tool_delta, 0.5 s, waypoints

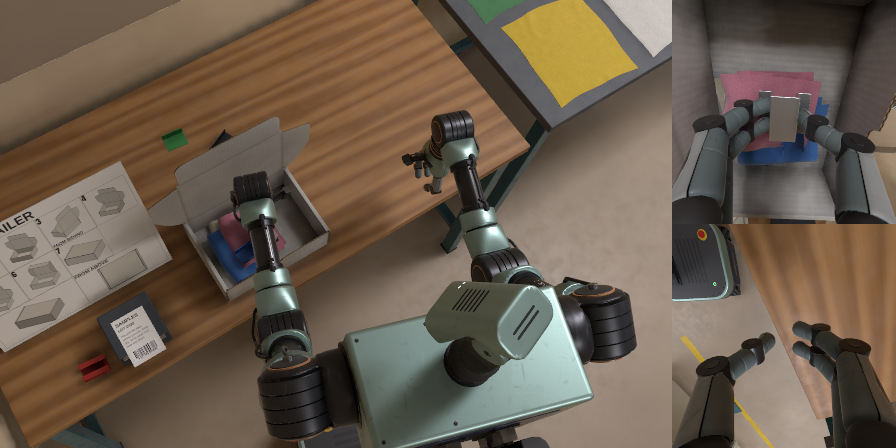R 304 1544 740, -6 100 -2, -25 0 97, 17, tips 0 -18 145, 12 17 147, -12 16 147. L -75 1602 630, 5 100 4, 56 0 -83, 23, tips 0 20 145, 12 -20 146, -12 -20 146. Base. Camera 2476, 6 93 37, 100 -6 0

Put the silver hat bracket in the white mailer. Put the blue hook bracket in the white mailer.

R500500500500500500501t500500500i500499500m500500500 L498500514500500500485t500485495i500512496m500511496 B500500500
